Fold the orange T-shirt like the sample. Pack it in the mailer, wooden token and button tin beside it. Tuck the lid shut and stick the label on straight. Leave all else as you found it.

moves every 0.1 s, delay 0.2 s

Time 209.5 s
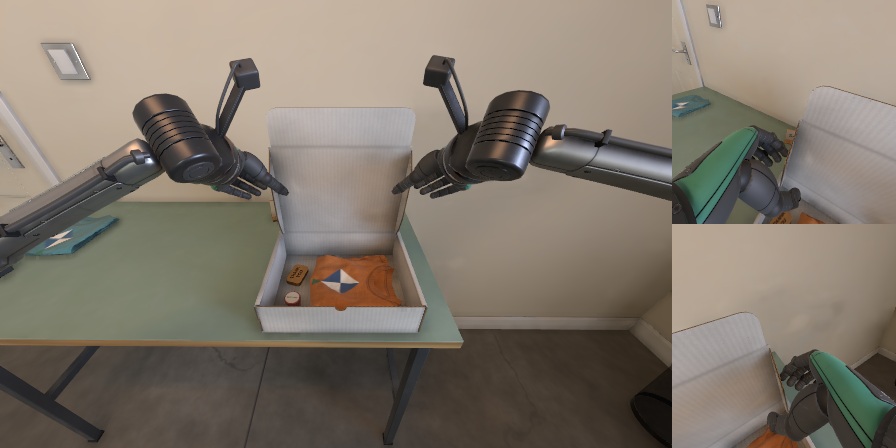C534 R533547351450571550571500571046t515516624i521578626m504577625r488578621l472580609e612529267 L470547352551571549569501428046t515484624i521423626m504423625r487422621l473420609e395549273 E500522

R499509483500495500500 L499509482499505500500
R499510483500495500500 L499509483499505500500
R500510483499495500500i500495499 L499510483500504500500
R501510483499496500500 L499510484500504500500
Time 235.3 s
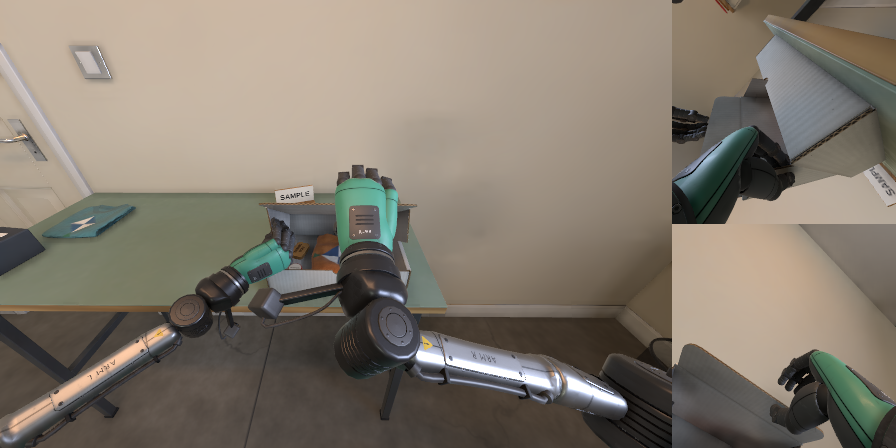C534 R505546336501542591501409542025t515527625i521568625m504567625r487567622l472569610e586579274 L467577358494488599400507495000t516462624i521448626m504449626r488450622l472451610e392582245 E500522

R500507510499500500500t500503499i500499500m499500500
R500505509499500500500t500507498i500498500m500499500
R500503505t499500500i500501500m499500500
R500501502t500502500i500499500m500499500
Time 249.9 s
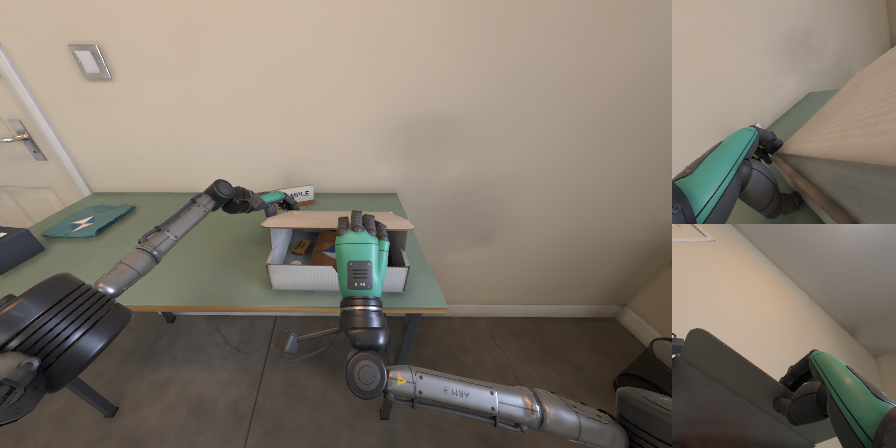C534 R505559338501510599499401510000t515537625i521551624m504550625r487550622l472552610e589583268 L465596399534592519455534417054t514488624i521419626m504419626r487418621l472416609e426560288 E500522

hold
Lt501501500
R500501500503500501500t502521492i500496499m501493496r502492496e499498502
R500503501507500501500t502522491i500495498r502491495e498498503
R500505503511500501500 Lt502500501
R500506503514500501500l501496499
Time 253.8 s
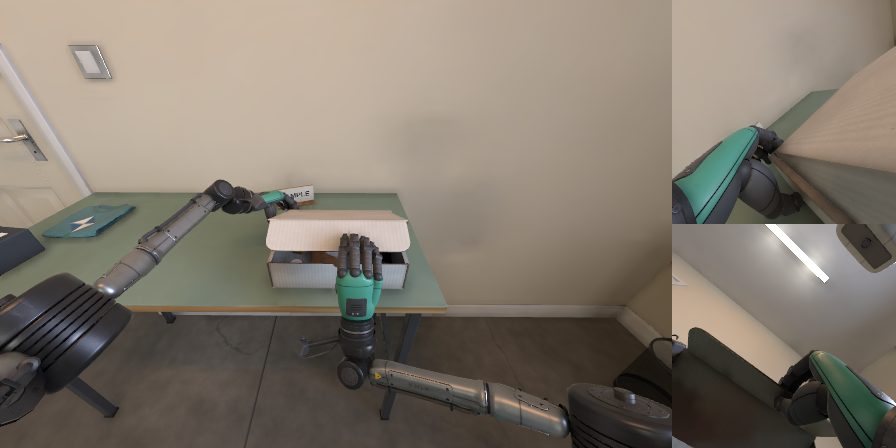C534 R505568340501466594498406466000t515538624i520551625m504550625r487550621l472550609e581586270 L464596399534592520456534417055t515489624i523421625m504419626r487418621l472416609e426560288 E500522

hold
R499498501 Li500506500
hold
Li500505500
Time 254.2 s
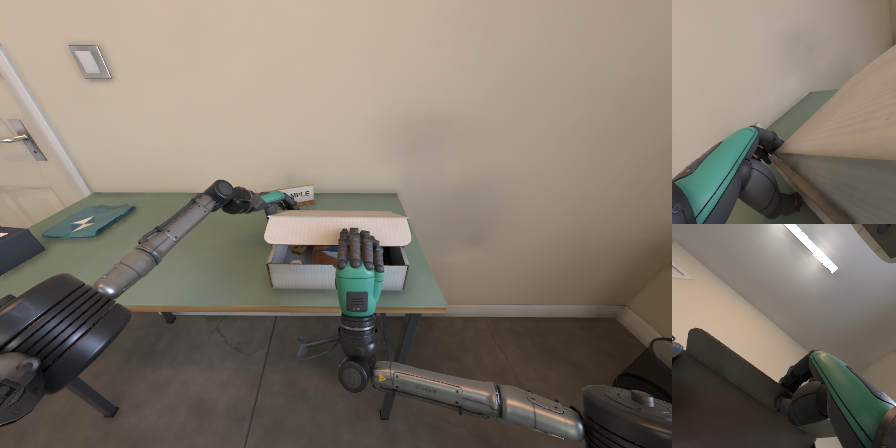C534 R505566339501471596498404471000t515538624i520551624m504550625r487550621l472550609e583585269 L464596399534592520456534417054t515489624i522421626m504419626r487418621l472416609e426560288 E500522

Rt502510497i500498499m500496498r501496498l501499499 Lt501496501i499505500
R499499501t500501500i500499500m500499500r500499500l500499500 Li499504500
R498498501t500499500i500501500m500501500r500501500l500501500
R496498501t500499500i500502500m500502500r500502500l500502500e496498504 Lt502496500i500503500
R493499501t501498500i500503500m500502500r500502500 Li500503499
R487500501499500501500t501498500i500503500m500503500r500503500l500502500 Lt502496499
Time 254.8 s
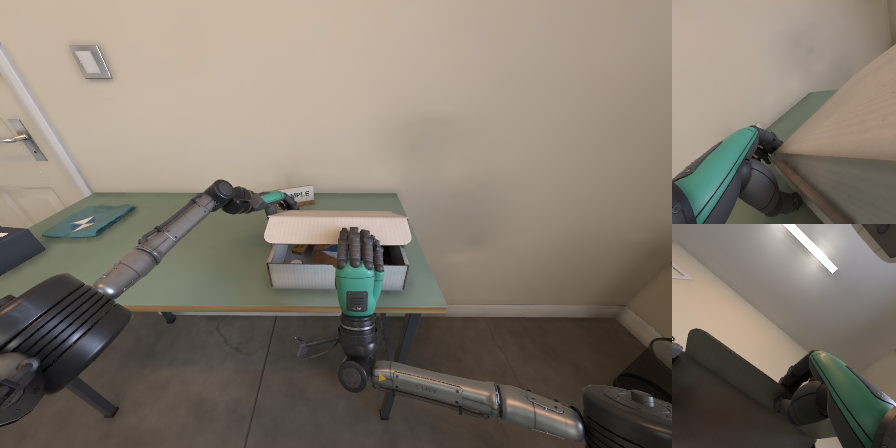C534 R505565339501471596499404471001t514536624i520552625m504552625r487552621l471552610e583585270 L464596399534592519456534417054t514488625i521420626m504419626r487418621l472416609e426560288 E500522

R481500500t501492500i500509501m500511500r500510500l501512500
R475499498t500492500i500511501m500512500r501513500l502516499 Lt502497499i501502500
R471498498499500500500t500494500m500510500l503515498
R468498498i500505500m500505500
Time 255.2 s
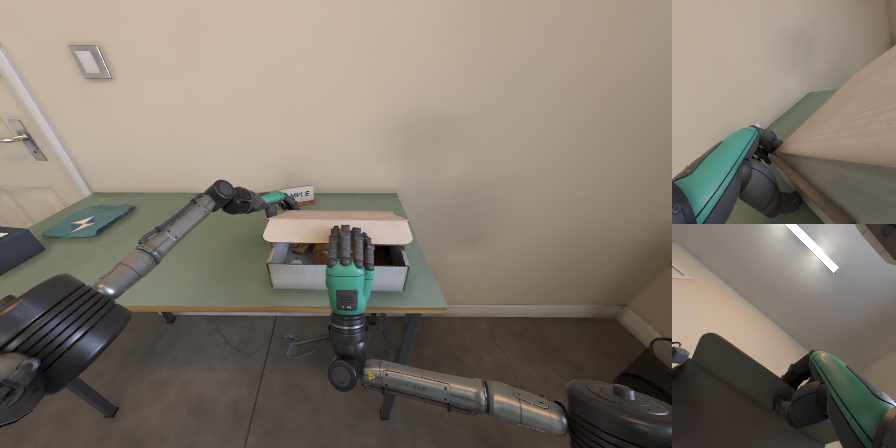C534 R499565340501471596500404471012t515531624i520559625m504559625r487558621l471561610e576586272 L465596399534592519455534417053t515488624i521420625m504419626r487418621l472416609e426560288 E500522

R468499498l500501500 Li500502500
R469500497r500501500 Lt501499500i499501500
R472500498 Li499500500
R475500498e477499504
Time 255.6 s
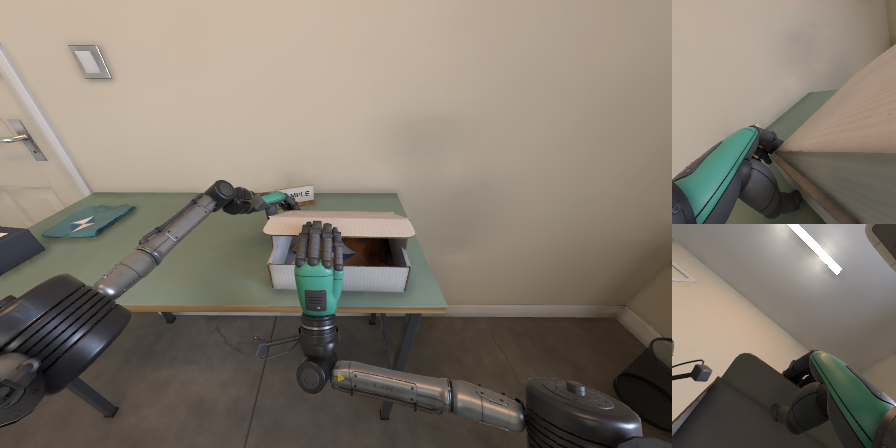C534 R486565339501472596500404472024t515527624i521566625m504566625r487566621l473571609e565588273 L465596399534592519455534417052t516486624i522421625m504419626r487418621l472416609e426560288 E500522

R482499498l500499500 Lt500500501i500498500
R491499499 Lt500501501
hold
Rl500499500 Lt499501500
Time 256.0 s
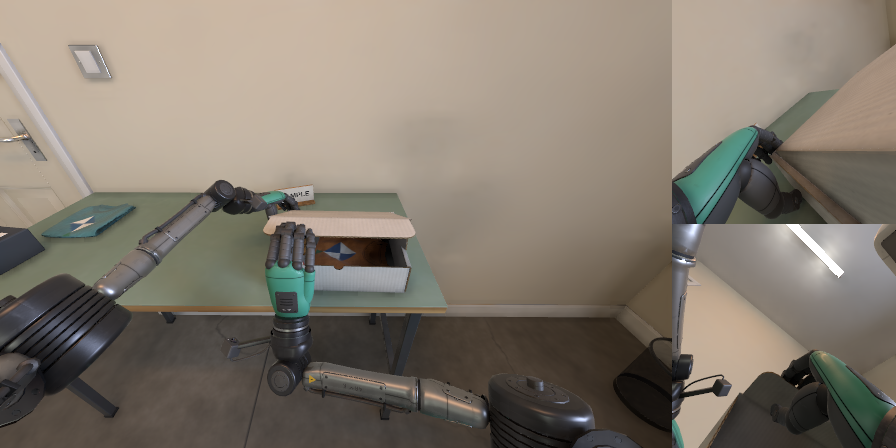C534 R477565338501472596500404472024t515527624i521566625m504566625r487567621l472570609e558588274 L465596399534592519455534417052t516486624i521420625m504419626r487418621l472416609e426560288 E500522

Rl501498500 Lt499501500
R500499499t500505500i500495500m500495500r500495500l501500500
R500498498
R500498497t500505500i500495500m500495500r500495500
R501498496t500504500i501500500m500495500r500495500
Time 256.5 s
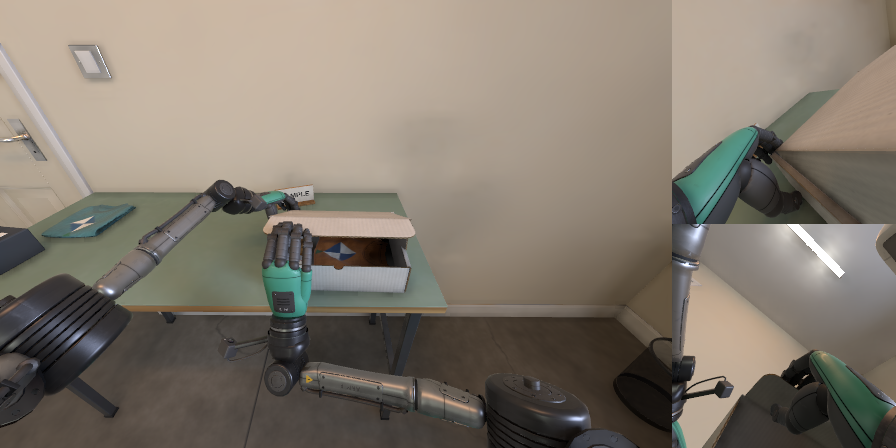C534 R477565338501472596500404472020t515529624i521564626m504564625r487565622l473569609e558588274 L465596399534592519455534417054t515488625i521419625m504419626r487418621l472416609e426560288 E500522

R500498496t500504500m500494500r500495500
Rt500504500m500494500r500499500
Rt500504500i500501500m500500499
Rt500504500
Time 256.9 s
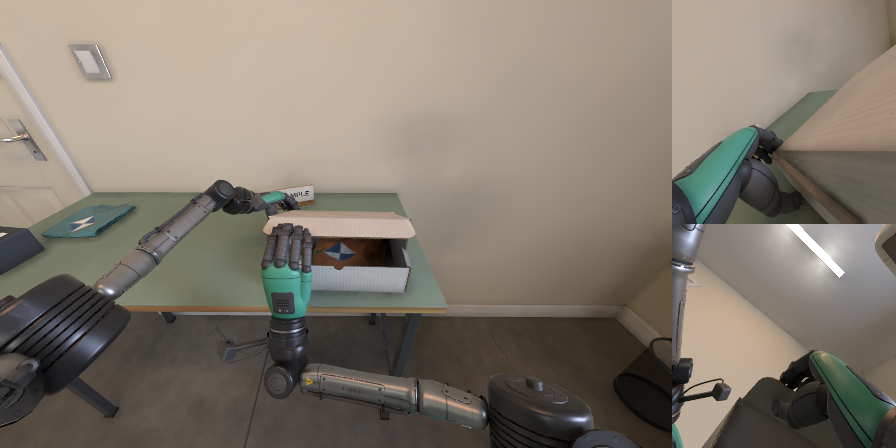C534 R477564337501472596500404472010t515535624i521563626m504558626r487560622l473570609e558588274 L465596399534592519455534417054t515488625i521419625m504419626r487418621l472416609e425560288 E500522

Rt500504500r500501500
Rt500504500
Rt500504500
Rt500502499i500497499m500499500r500499500
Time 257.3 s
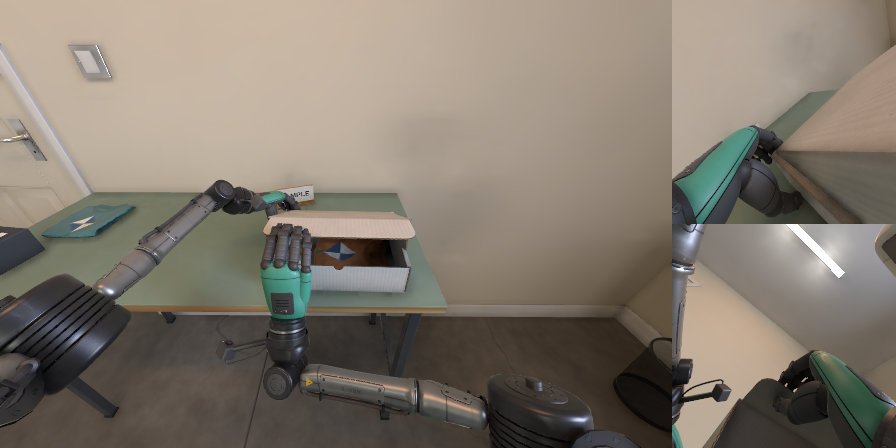C534 R477564337501472596500404472007t515539624i521563626m504560625r487561622l473570609e558588274 L465596399534592519455534417054t515488625i521419625m504419626r487418621l472416609e426560288 E500522

Rt500508497i499493498m500496499r500498499
Rt501515493i499489497m500494498r500497499
Rt502519492i499489497m500493498l500499500
R501502501501500500500i500491497
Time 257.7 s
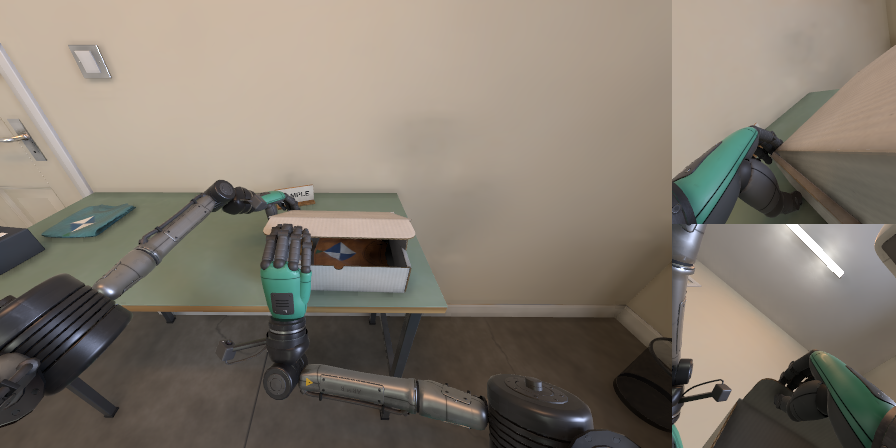C534 R477564337501472596500404472001t515543623i521559624m504559625r487560621l473570609e558588274 L465596399534592519455534417054t515488625i521419625m504419626r487418621l472416609e426560288 E500522

R501506504503500500500t502516493m501494497r501497499
R500510507504500500500m501493497
R500512508505500500500
R500512509506500500500
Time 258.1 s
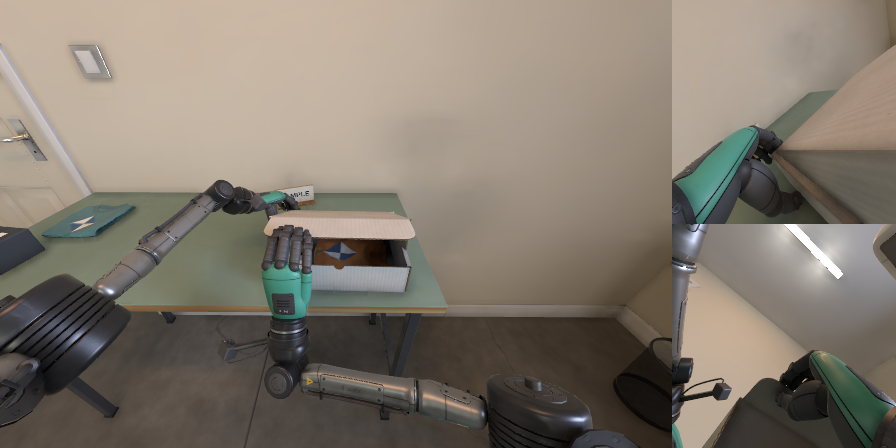C534 R477565338501470595499405470000t516545623i521558625m504558625r488560621l473569609e557588274 L465596399534592519455534417055t515488625i521418625m504419626r487418621l472416609e426560288 E500522

R501512509506500500500
R501511509505500500500 Li501505501
R501511510505500500500 Li501507501
R501511511504500500500 Li501508500
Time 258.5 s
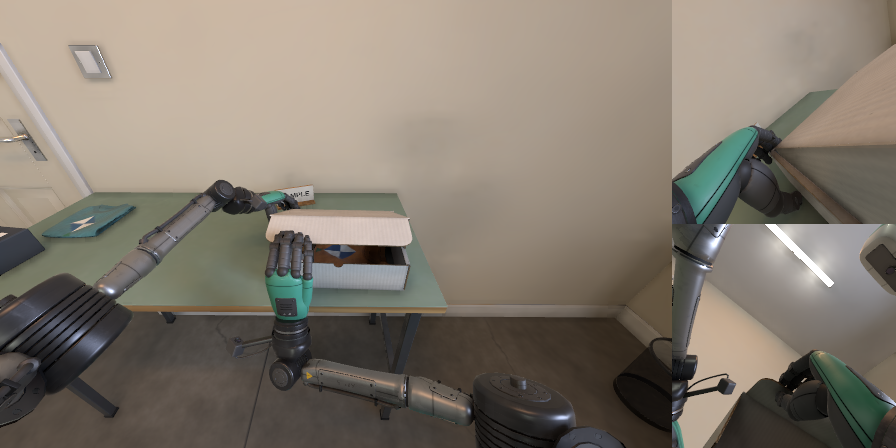C534 R477570340501461592499408461000t516545623i521558624m505558625r488559621l473569609e552588274 L465596399534592519456534417057t515488625i520413625m504419626r487418621l472416609e426560288 E500522

R501511511504500500500 Li501510500
R501510512504500500500 Li502511500
R500508512503500500500 Li502511500
R500506510502500500500r500499500 Li502512500
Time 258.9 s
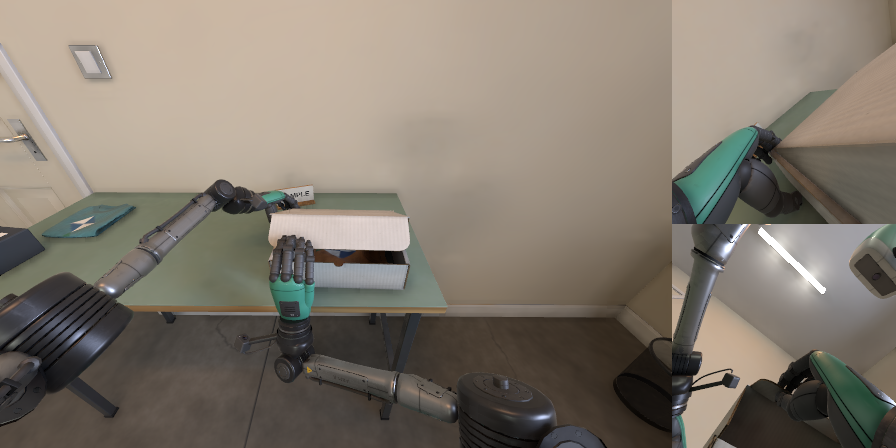C534 R477574343501454589500411454000t516545623i521558624m505558625r488558621l473569609e546587274 L465596399534592519456534417057t515488625i520413625m504419626r487418621l472416609e426560288 E500522

Li502513499
hold
R501500503 Li501513499
Li501513499
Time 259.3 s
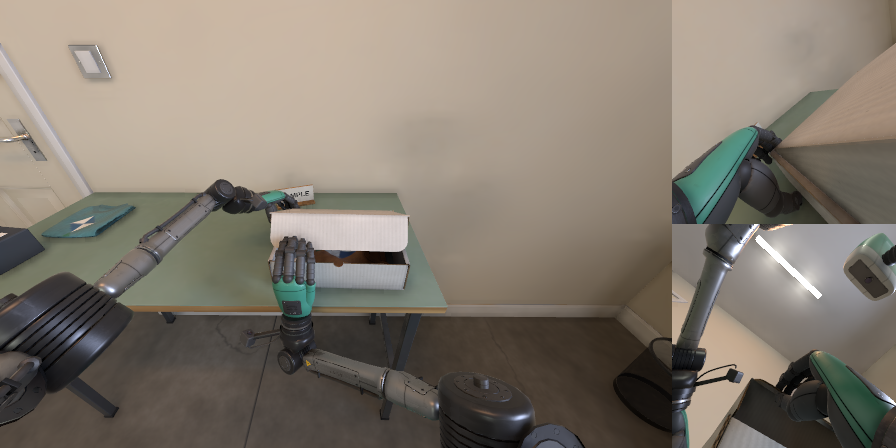C534 R477575345501451587499413451000t515544623i521558624m505559625r488558621l473569609e542586274 L465596399534592519456534417056t515488625i521416625m504419626r487418621l472416609e426560288 E500522

hold
Rt500491501i500499500m500499500r501504499 Li501513499
Rt500489502i500499500r501506501 Li501513499
Rt500487502i500500501m500500501r502509503
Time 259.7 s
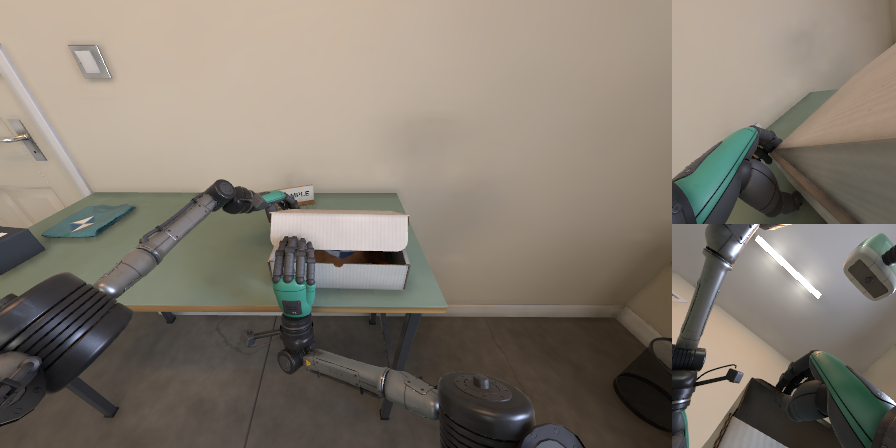C534 R477575345501451587500413451002t516541624i521558624m505559625r488560620l473569609e543586274 L465596399534592519456534417055t515488625i521418625m504419626r487418621l472416609e426560288 E500522

Rt499487502i500499500m500499500r501509502 Li501511499
Rt498488500m500499499r500509502
Rt497489500r499509502
Rt497489499r499509501 Li500509499
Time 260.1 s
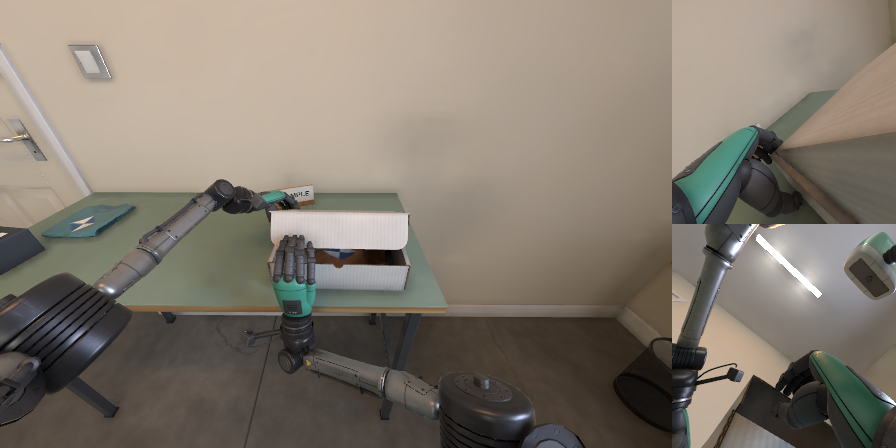C534 R477575345501452588500412452017t515527626i521559625m504560626r490570623l473569609e543586274 L465596399534592520456534417053t515488625i522420625m504419626r487418621l472416609e426560288 E500522

Ri500499499m500499500r500509501 Li500508499
Rt499496499r500509501
Ri500499500r500509500 Li500507500
Rm500499500r499510500
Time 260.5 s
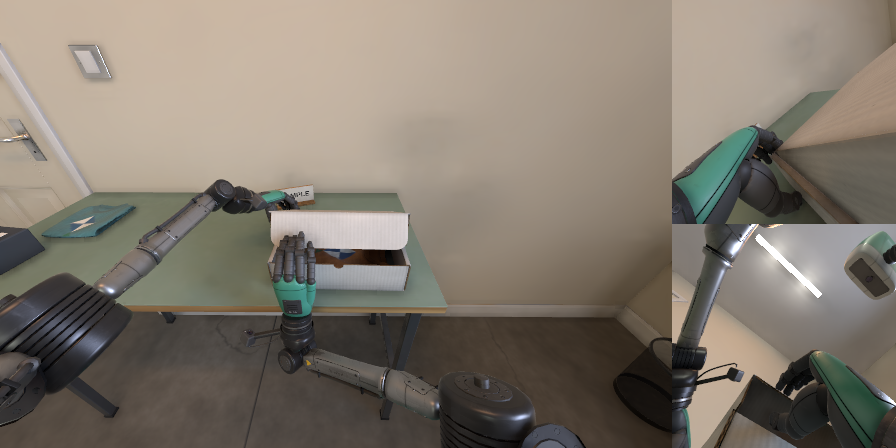C534 R477575345501452588500412452028t512517625i521559625m504560626r489581625l473569609e543586274 L465596399534592520456534417053t515488625i521421625m504419626r487418621l472416609e426560288 E500522

Rr499510499 Li500506500
Rr499510499
Rt501505500m500499500r500509499 Li501505499
Rr499509498
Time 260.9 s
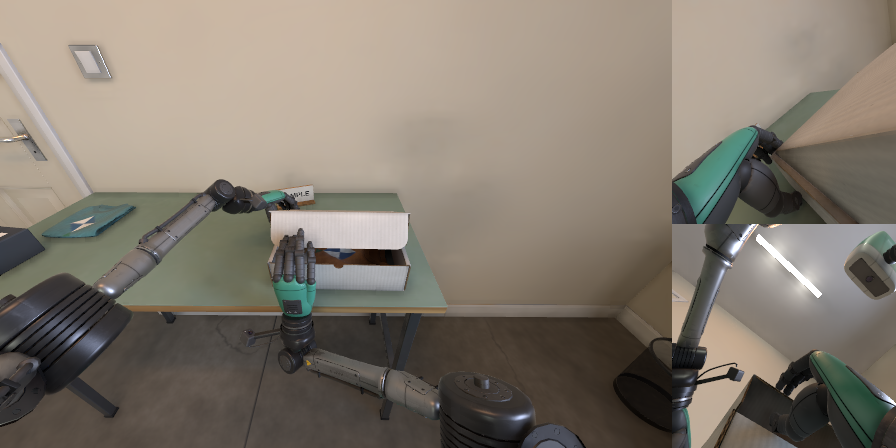C534 R477575345501452588500412452028t512517624i521560625m504561626r488593624l473569609e543586274 L465596399534592520456534417053t515488625i521420626m504419626r487418621l472416609e426560288 E500522

Rr499509498
Rr499509498 Li501504500
Rm500499500r499509497
Rr499509497 Li500504500
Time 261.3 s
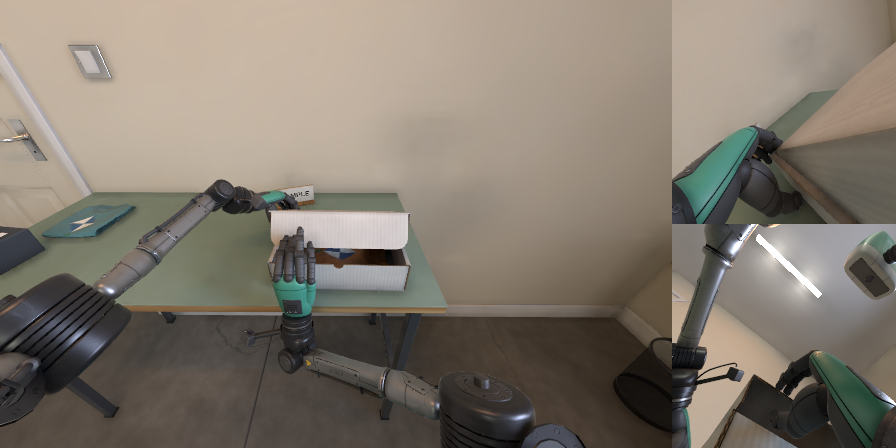C534 R477575345501452588500412452024t513521624i521560625m504561626r487606622l473569609e543586274 L465596399534592520456534417054t515488625i521420625m504419626r487418621l472416609e426560288 E500522

Rr499509497
Rr499509496
Rr499509496 Li500504500
Rr499509495
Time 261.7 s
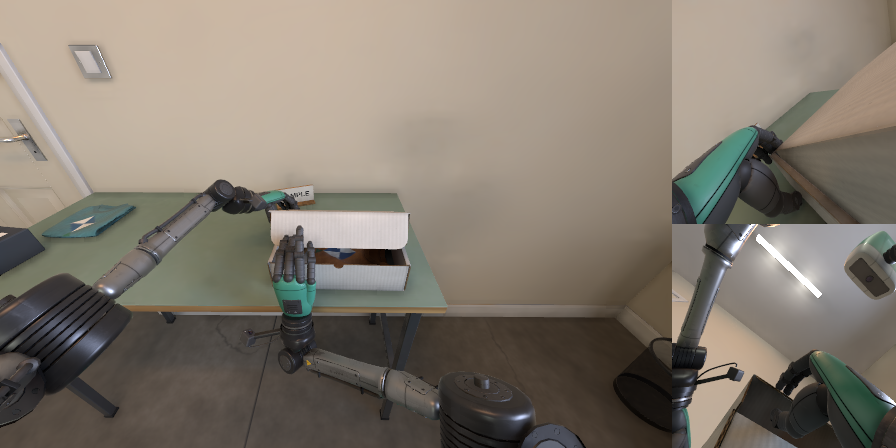C534 R477575345501452588500412452024t513522624i521560625m504561626r486618618l473569609e543586274 L465596399534592519456534417054t515488625i521419625m504419626r487418621l472416609e426560288 E500522

Rr499509495 Li501503500
Rr500507496
hold
R500500502498500500500
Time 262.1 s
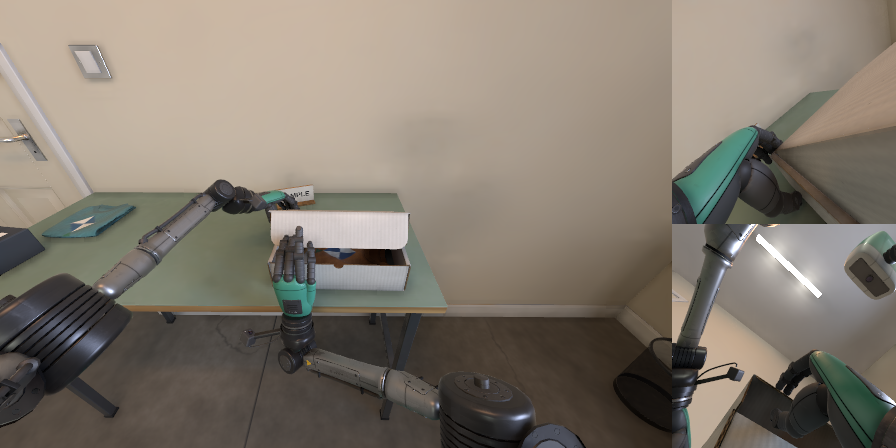C534 R477575345501452588500412452024t513522624i521560625m504561626r485628612l473569609e543586274 L465596399534592519456534417054t515488625i521419625m504419626r487418621l472416609e426560288 E500522

R500500501495500500500
R500500501492500500500 Li500503500
R500499500491500500500m500499500
R501499500489500500500
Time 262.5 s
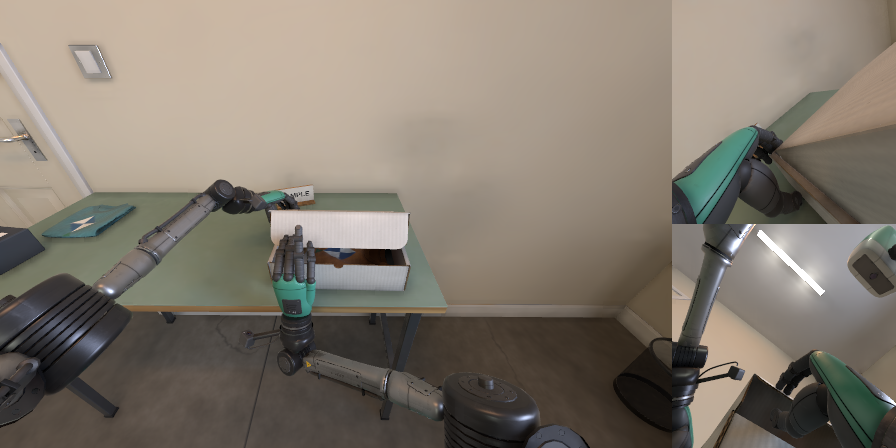C534 R477576345501457590500410457024t513522624i521560625m504561626r485629612l473569609e545587274 L465596399534592519456534417054t515488625i521419625m504419626r487418621l472416609e426560288 E500522

R500499500488500500500
R501499501487500500500
R501499501486500500500
R500499501485500500500i500499500 Li501503500
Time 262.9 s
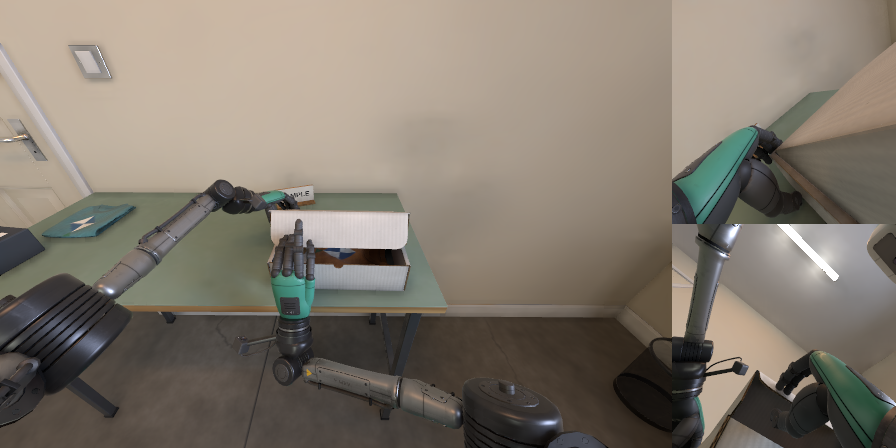C534 R477576345500474597500403474024t513522624i521560625m504562627r485629612l473569609e552589273 L465596399534592519456534417054t515488625i521418626m504419626r487418621l472416609e426560288 E500522

R500499501485500500500 Li501503500
R501499501485500500500i500501500m500499500 Li501503499
R501499501485500500500m500499500
R501499501485500500500e507502497
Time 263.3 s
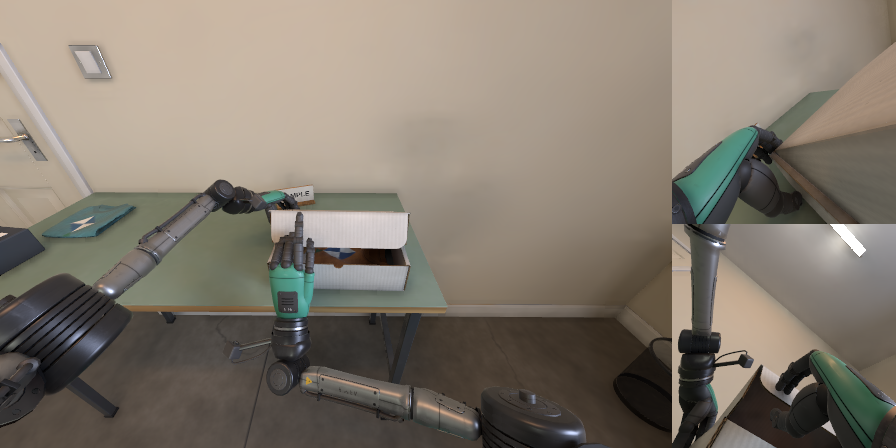C534 R477575345501494600500400494025t513522624i521560625m504563627r485629612l473569609e557591271 L465596399534592519456534417055t515488625i521418625m504419626r487418621l472416609e426560288 E500522

R500499501485500500500m500499500
R501498502485500500500
R501499502486500500500m500499500
R501499502487501500500
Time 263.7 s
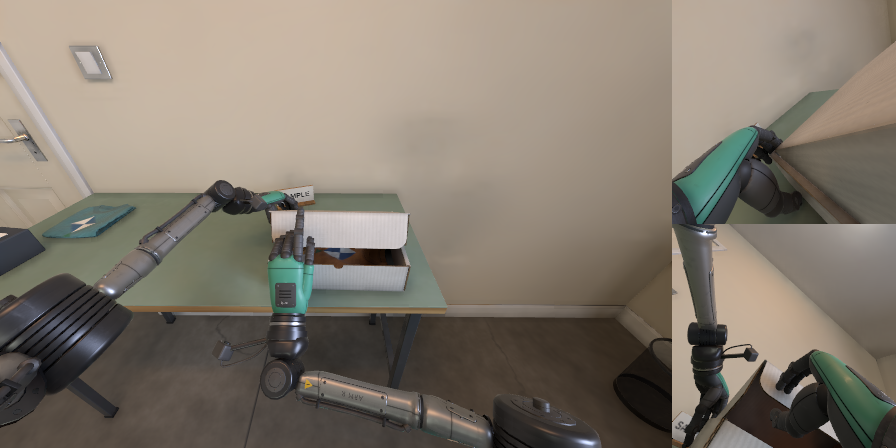C534 R477576345501515599500401515025t513522624i521560625m504564627r485629612l473569609e559592270 L465596399534592519456534417055t515488625i521418625m504419626r487418621l472416609e426560288 E500522

R500499502489501500500
R501499502492500500500 Li501504501
hold
hold
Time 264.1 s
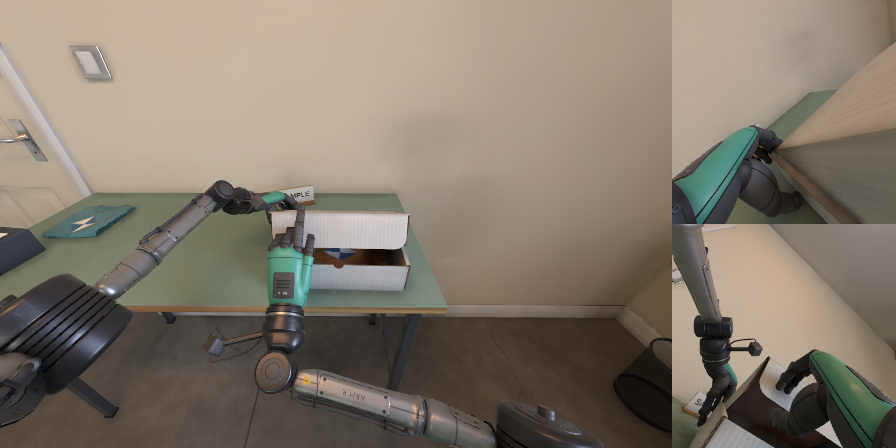C534 R477575344501527596500404527025t513522624i521560625m504563627r485629612l473569609e559593269 L465596399534592519456534417055t515488625i521418625m504419626r487418621l472416609e426560288 E500522

hold
R501502501495500500500 Li500504500
R501501501490500500500
R501500502487500501500e499500501
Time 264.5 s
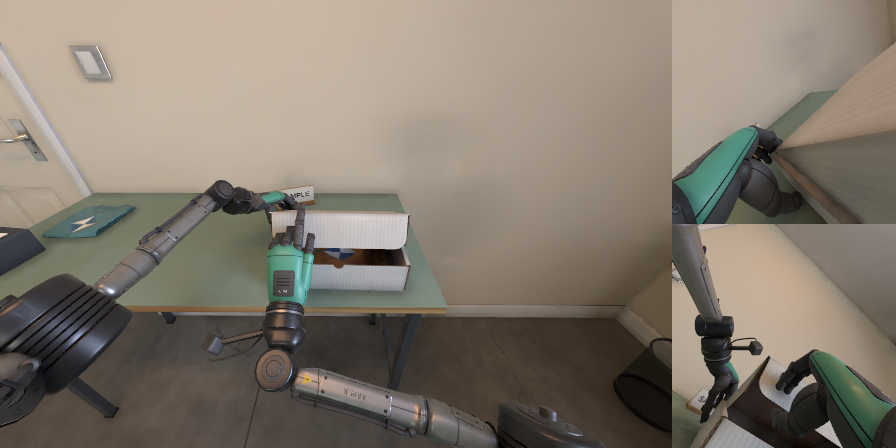C534 R477576344501531595500405531025t513522624i521560625m504563627r485629612l473569609e560594268 L465596399534592519456534417055t515488625i521418626m504419626r487418621l472416609e426560288 E500522

R501499502486500501500
R501498503485500500500
R501498503485500500500 Li501505500
R501498503486501500500m500501500
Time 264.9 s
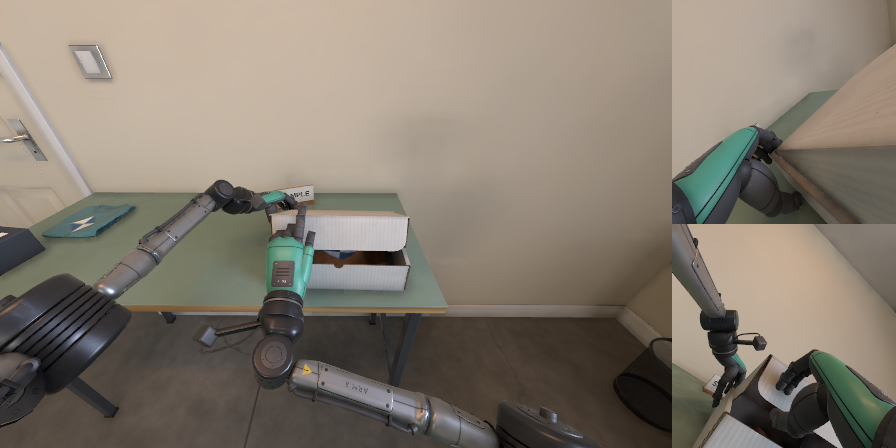C534 R477575344500547589500411547024t513522624i521560625m504561626r485629612l473569609e558594268 L465596399534592519456534417055t515488625i521418626m504419626r487418621l472416609e426560288 E500522

R501498502487501500500 Li500505499
R501499502487500500500
R501499502488500500500m500501500
R501499503490500500500
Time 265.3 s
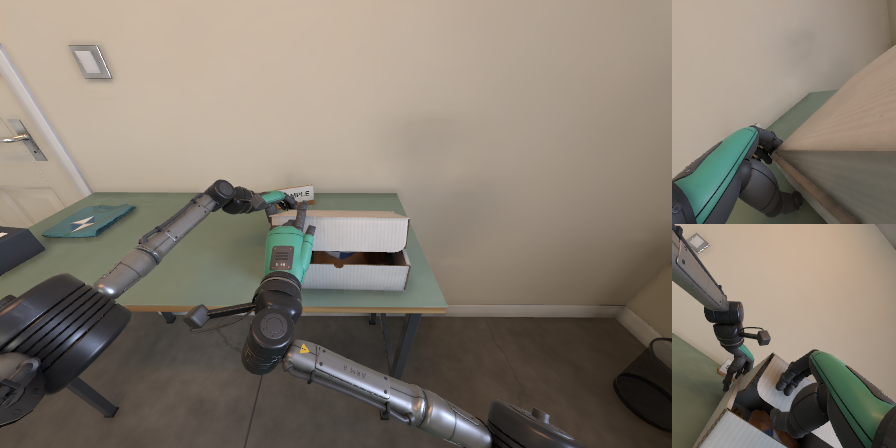C534 R477575344501562578500422562023t513522624i521560625m504561625r485629612l473569609e555593269 L465596399534592519456534417054t515488625i521418625m504419626r487418621l472416609e426560288 E500522

R501499503492500500500 Li501504500
R501500502495500500500m500501501
Rm500501501
hold
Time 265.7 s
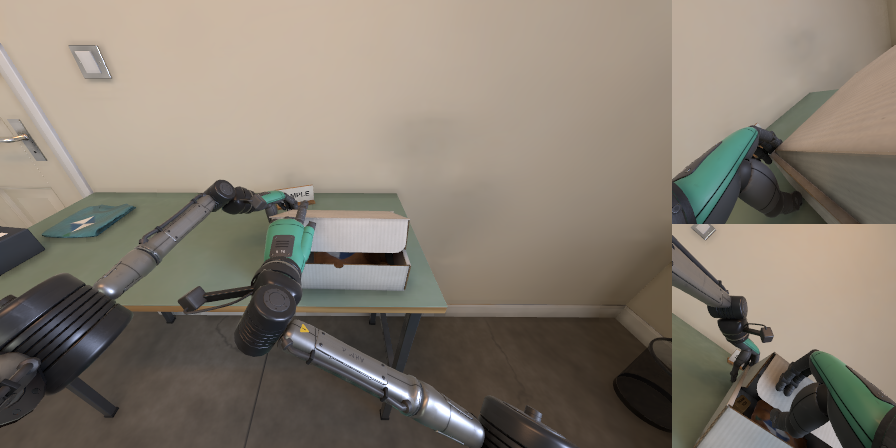C534 R477575344500570571500429570022t513522624i521559625m504560625r485629612l473569609e552593269 L465596399534592519456534417054t515488625i521418625m504419626r487418621l472416609e426560288 E500522

Rm500501500
Ri500496500m500497501r500494504
Rm499495500r501491505
Ri500496500r501491505
Ri500497500m499498501r501491504
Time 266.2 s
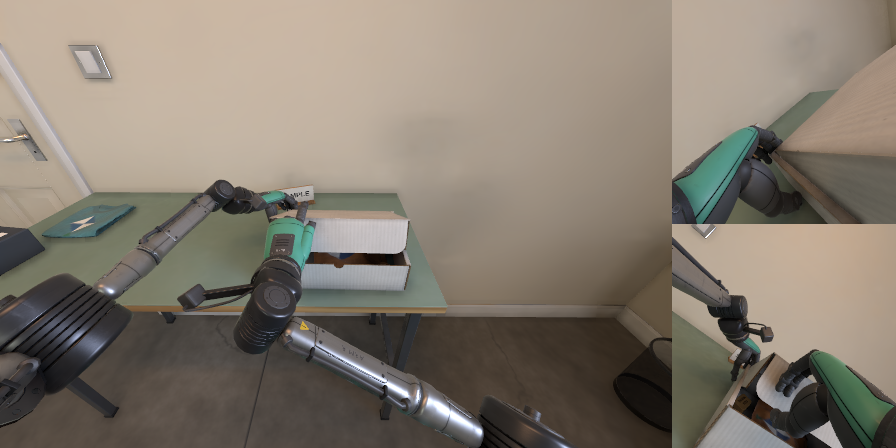C534 R477575344500571571500429571018t513522624i521555624m504555625r486624615l473569609e552593269 L465596399534592519456534417055t515488625i521418625m504419626r487418621l472416609e426560288 E500522

Ri500500501m500502502r501492504
Ri499505502m500506503r501493503
Ri499508502m501507502r501495502
Ri499506501
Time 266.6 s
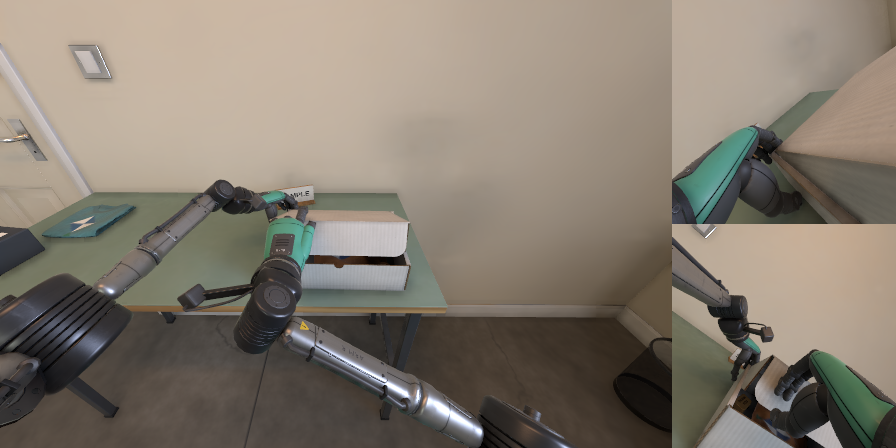C534 R477575344500571571500429571015t513522624i521552624m504553625r487614620l473569609e552593269 L465596399534592519456534417055t515488625i521418625m504419626r487418621l472416609e426560288 E500522

Ri500505501m501505501r500499500
Ri501506501m501505500
Ri502507502m500506501
Ri503508502
Rm498504502
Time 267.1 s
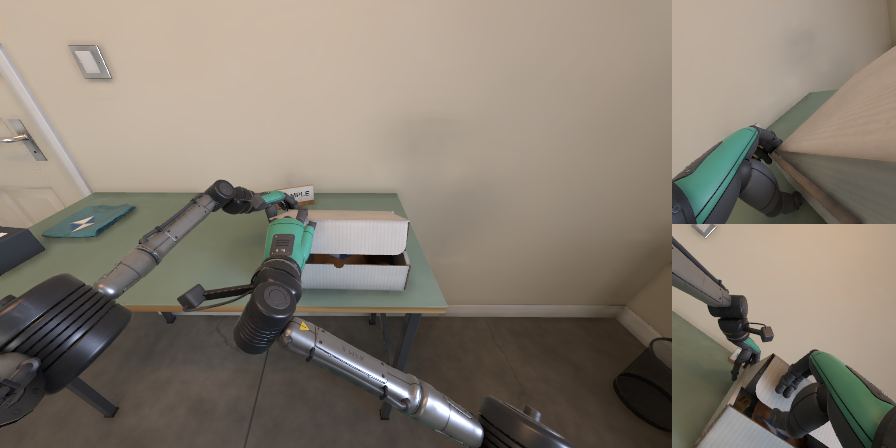C534 R477575344500571571500429571020t513522624i521556625m505558624r487611620l473569609e552593269 L465596399534592519456534417055t515488625i521418625m504419626r487418621l472416609e426560288 E500522

Ri502505502m498501502
Ri500503501m499497501
Ri499500501m499495500 Li501505501
R501502502501500500500i498500500m500495499
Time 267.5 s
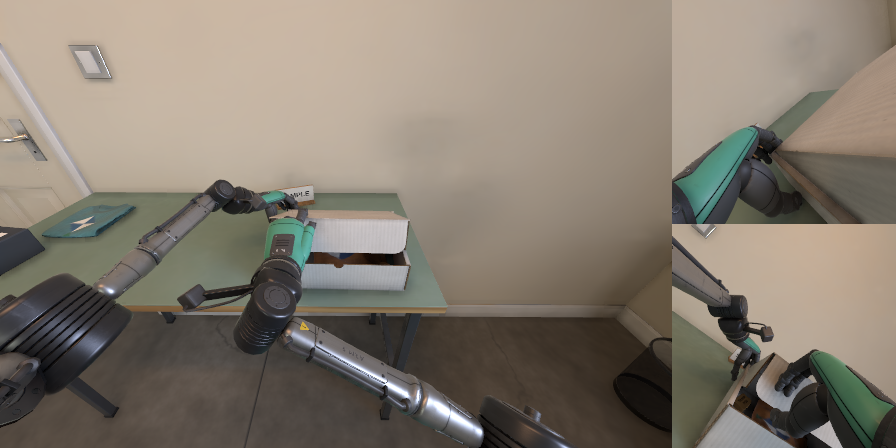C534 R477575344500571571500429571021t513522624i522558626m503558626r487611620l473569609e552593269 L465596399534592519456534417055t515488625i521418625m504419626r487418621l472416609e426560288 E500522

R501504502502500500500i498499500m501498499
R502507502502500500500m501501500 Li500505500
R502509502502501500500i499503501m501503500e505500500
R502509502502501500500i501506502m500504501 Li500505499
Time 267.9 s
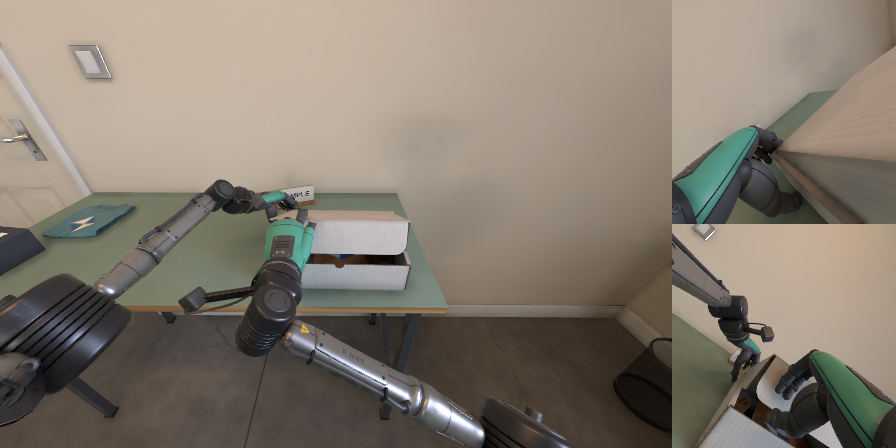C534 R477576344500569572500428569017t513522624i520554625m504554625r487611620l473569609e553593269 L465596399534592519456534417054t515488625i521418626m504419626r487418621l472416609e426560288 E500522

R501509503502500500500i502507502m500506501
R501510502502500499500m500507502
R501510502502500499500i502505501
R501510502502500500500i502504501
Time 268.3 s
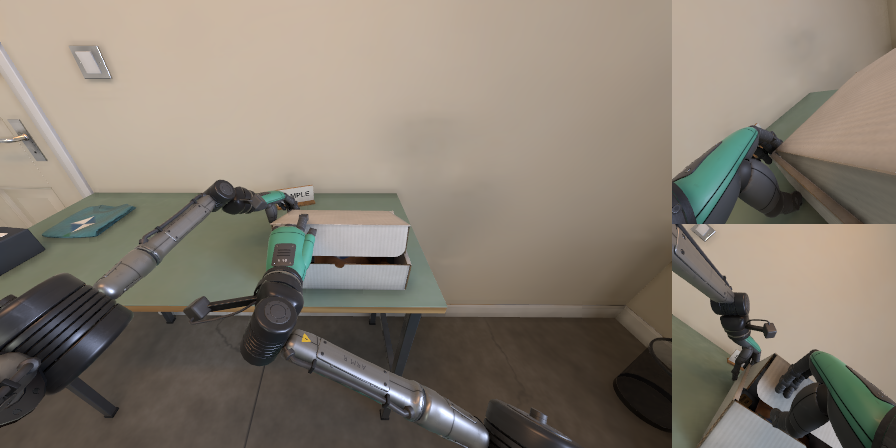C534 R477579345500566575500425566021t513522624i521557626m504558625r487611620l473569609e555594268 L465596399534592519456534417055t515488625i521418625m504419626r487418621l472416609e426560288 E500522

R501509502502500500500i501503500m499503502
Ri500501500
Ri498499499
Ri498497499
